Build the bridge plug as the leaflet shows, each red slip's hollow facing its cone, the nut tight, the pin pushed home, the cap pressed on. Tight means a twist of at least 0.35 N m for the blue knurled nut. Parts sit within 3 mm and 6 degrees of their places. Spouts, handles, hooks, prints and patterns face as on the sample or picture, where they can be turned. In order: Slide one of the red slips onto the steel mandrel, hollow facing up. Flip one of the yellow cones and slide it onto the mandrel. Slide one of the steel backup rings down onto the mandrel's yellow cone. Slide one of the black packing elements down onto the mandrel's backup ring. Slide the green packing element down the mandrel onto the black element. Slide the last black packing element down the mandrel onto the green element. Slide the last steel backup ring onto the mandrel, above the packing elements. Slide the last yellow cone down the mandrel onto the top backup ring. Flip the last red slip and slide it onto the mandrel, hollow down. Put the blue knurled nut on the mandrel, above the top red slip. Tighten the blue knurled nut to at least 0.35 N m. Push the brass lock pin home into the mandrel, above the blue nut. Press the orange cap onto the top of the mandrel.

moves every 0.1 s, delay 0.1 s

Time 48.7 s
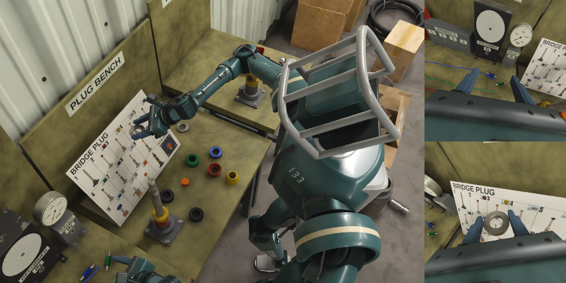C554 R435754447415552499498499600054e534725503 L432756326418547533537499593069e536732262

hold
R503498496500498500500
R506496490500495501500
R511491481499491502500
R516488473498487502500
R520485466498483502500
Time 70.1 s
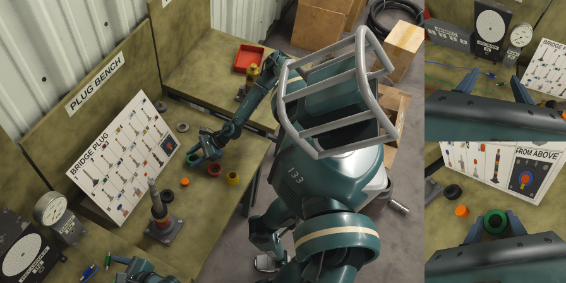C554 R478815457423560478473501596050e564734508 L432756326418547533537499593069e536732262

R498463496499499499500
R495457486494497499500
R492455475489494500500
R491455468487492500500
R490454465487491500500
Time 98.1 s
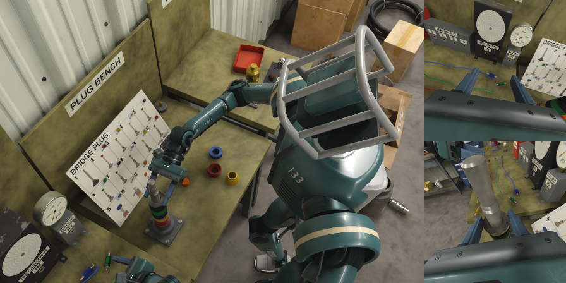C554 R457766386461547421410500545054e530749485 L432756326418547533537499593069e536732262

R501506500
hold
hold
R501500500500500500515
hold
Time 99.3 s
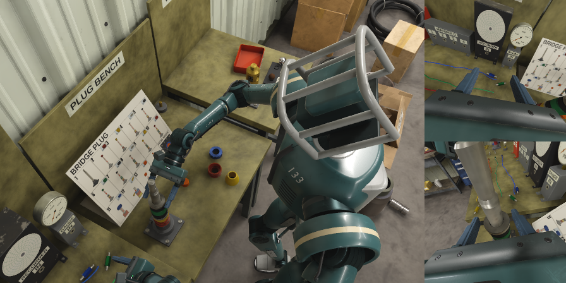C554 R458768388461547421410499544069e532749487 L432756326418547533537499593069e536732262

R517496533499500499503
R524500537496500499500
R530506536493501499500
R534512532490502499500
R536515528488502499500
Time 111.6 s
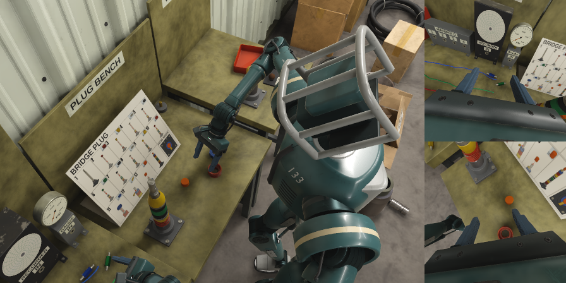C554 R496792439465588466436505577072e563722512 L432756326418547533537499593069e536732262

R521522521510508490500
R516523514509507492500
R510527508507505494500
R505531504505503496500
R502526501
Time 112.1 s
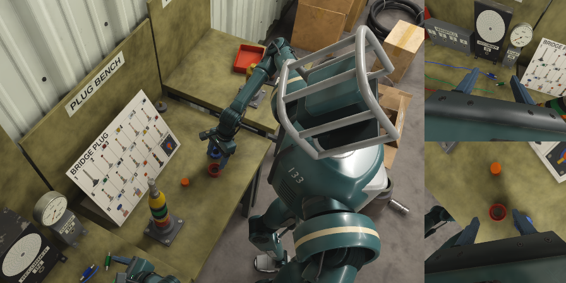C554 R505805447476596484447501585072e565730510 L432756326418547533537499593069e536732262

R500516499
R499508499
R499504500
hold
R500500500500501500500
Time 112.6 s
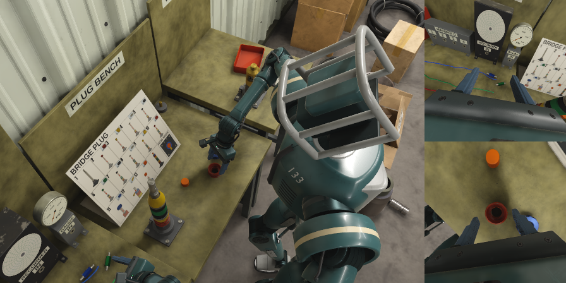C554 R505812447477596485447500585072e565734508 L432756326418547533537499593069e536732262

hold
hold
hold
R499504500
R499509500
R498514500
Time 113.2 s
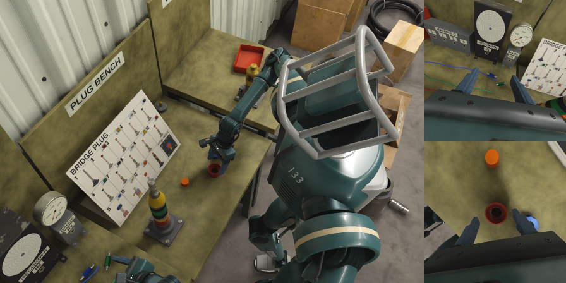C554 R505813447477596486448500586072e566735507 L432756326418547533537499593069e536732262

R498515500
R498514499
R499511499
R500506499
R500502500
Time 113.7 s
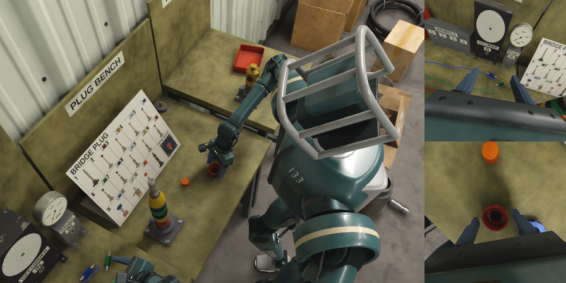C554 R504819447477596486448500586072e566740505 L432756326418547533537499593069e536732262

hold
R500500500500499500477
hold
hold
hold
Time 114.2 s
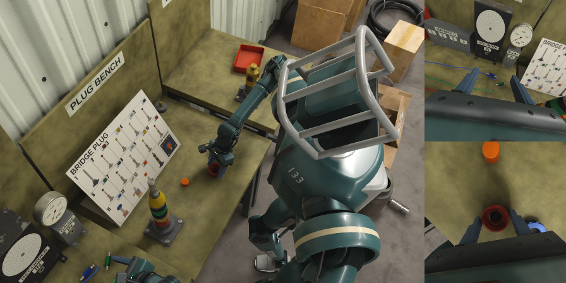C554 R504820447477596485447500585054e566740505 L432756326418547533537499593069e536732262

hold
hold
R500500500500500500492
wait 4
R500494500 L500498504502500499503
R499486500 L500496508504500497500
R498472499499500501500 L500492515507499494500
R496461497498500501500 L500489522510498492500
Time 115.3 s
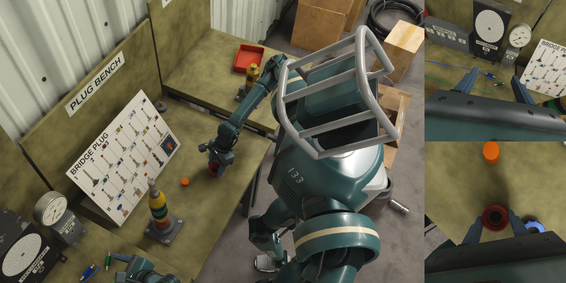C554 R504816447477596485447500585054e565736507 L432755328419548535537495593072e534732263

R489458491494498503500 L501485528513498490500
R480460484489497505500 L502483530515499489500
R474460479485498507500 L503480531515499489500
R471460476483500509500 L505480531515499489500
R470459476483502510500 L506479530515499489500
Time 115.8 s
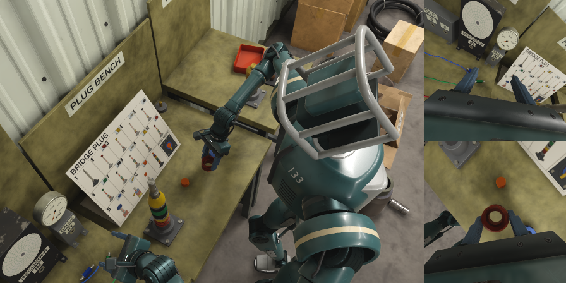C554 R495795440470590469445510583054e562728510 L433746343427552545531466589072e526733270

R470459476483502510500 L506479530516499489500e486498512
R469459476483502510500 L506479530516499489500e486497512
R469459477483503510500 L507479530516499489500
R470459478483503510500 L507478529516499489500
R470458477483503510500 L507478528516499489500
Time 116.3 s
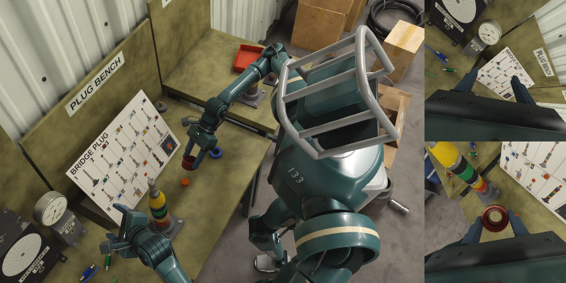C554 R479773427453570446445525579054e559732508 L436735359437550559519437575072e518732276

R470458478483503510500e489517490 L506479526515499489500
R470458478483504510500e487519488 L505479525515499489500
R471459479483504510500 L505479524516499489500
R471459478483504511500 L505480523516499489500
R471458479484504511500 L504482521516499489500
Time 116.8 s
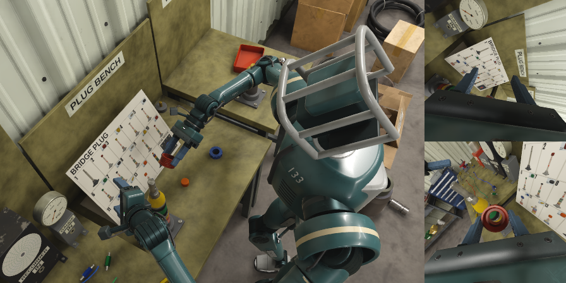C554 R464752416439541432444538573054e552743501 L439724373445544571502416554072e513733284

R471457479484504511500 L503482520516500490500
R472457480484504511500 L502483518516500490500
R472457480484504511500 L501483516516500490500
R472457480484505511500 L501485513515500490500
R473457481484505511500 L501487510513499491500
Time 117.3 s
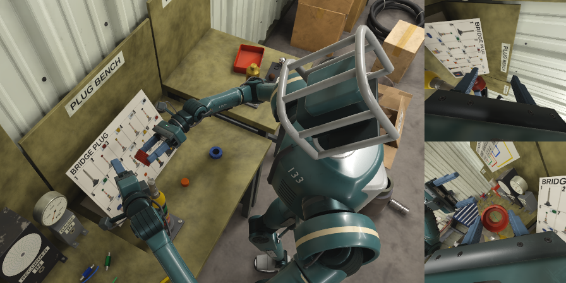C554 R448730406429508429440547565054e541757485 L440715383452531582485405527072e511736291

R475461483486505510500e478516462 L500492507509499494500
R478466485488504509500e480512465 L500495504505500497500
R485477489491503507500e487508474 L500498502
R492486494495502504500e493505484 L500499501501500499500
R497492497497501502500e497502492
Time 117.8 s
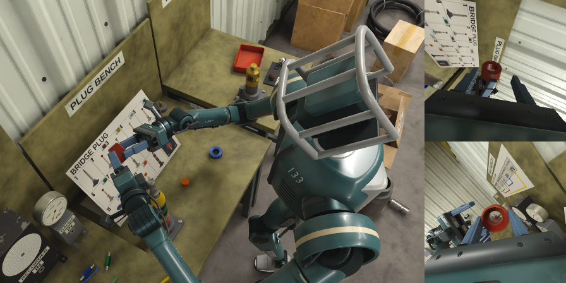C554 R437713399425482436437551559054e532762469 L440712385454526585477404516072e510737294

R498496499
hold
hold
hold
hold
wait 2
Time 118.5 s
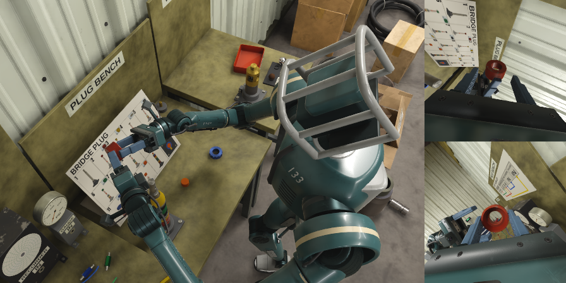C554 R437712398425480437437551558054e531762468 L440712385454525585476404516072e510737294

hold
L501499500
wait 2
L501500500
hold
L500500500
L497501503
L493502508
L490503513
L489503516500501500500
